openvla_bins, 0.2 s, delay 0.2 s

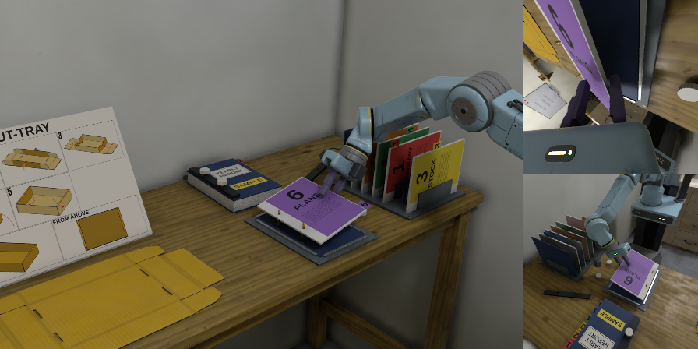R 165 50 1519, -49 87 -5, 57 37 73, 31. Base. Camera 1531, 3 -91 -41

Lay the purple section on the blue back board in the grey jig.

128 136 133 134 131 122 124 128 128 128
